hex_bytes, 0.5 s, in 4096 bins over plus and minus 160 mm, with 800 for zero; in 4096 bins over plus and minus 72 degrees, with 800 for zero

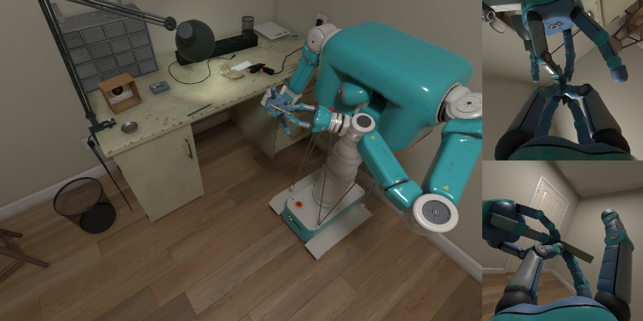R 130 526 641, 3 -45 -89, -93 31 -19, 2, tips 0 -7 123, 75 0 122, 0 8 123, -75 0 122. L 152 516 624, -96 -4 29, -1 99 10, 0, tips 0 5 121, 2 0 120, 0 -8 124, -10 0 125. Camera 1540, 0 77 64, 100 -1 0

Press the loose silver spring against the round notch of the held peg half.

7FB823814A348099AFFFF80080080080080080080080D811800800800800800800800800800FFF8008157FF8008008008007F67FF800800800
